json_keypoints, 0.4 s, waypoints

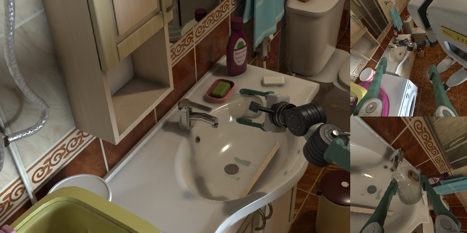R 326 -688 137, 34 -85 -40, -27 -50 82, 68. L 364 -14 543, -26 -78 -57, -76 53 -38, 124. Camera 692 387 1045, -11 -76 -64, -98 21 -8
{"right": {"points": [284.7, -586.0, 185.7, 337.7, -665.9, 101.3, 313.8, -709.8, 173.5]}, "left": {"points": [395.5, 79.6, 611.8, 309.2, 24.8, 516.2, 418.2, -52.1, 570.3]}}

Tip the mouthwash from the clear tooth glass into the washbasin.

{"right": {"points": [340.9, -540.5, 248.4, 421.7, -616.9, 190.3, 379.5, -658.9, 233.0]}, "left": {"points": [395.5, 80.0, 611.8, 309.2, 25.1, 516.3, 418.3, -51.8, 570.5]}}
